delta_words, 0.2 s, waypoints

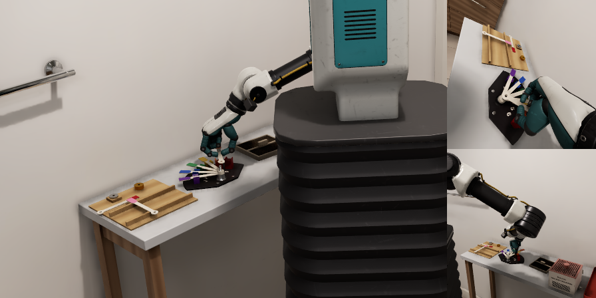R -82 790 1858, -1 100 0, -100 -1 -9, 0, tips 18 35 106, 19 57 108, 6 44 68, -10 41 61, -21 40 55. Base. Camera 840, -3 38 92, 100 9 0

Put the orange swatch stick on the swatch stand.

R right 1 down 1 tipaway 0t500502499i501498499m500500500r500500500l500500500 B500500500
